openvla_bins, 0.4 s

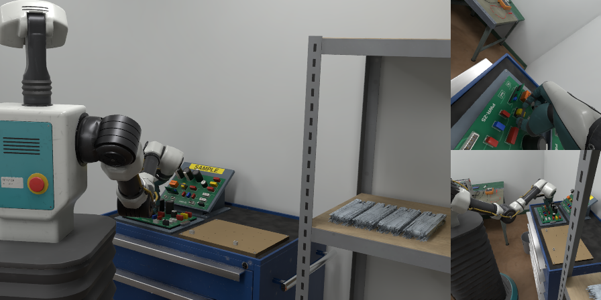R -262 204 1999, 6 94 32, -82 -14 56, 13, tips 16 26 125, 16 63 126, 7 44 65, -10 42 58, -22 42 52. Base. Camera 590, 3 -98 -18

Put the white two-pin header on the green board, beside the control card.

136 115 118 126 130 129 37 127 130 128 128 129 127 128 128 131 128 127 131 128 127 131 128 128 128
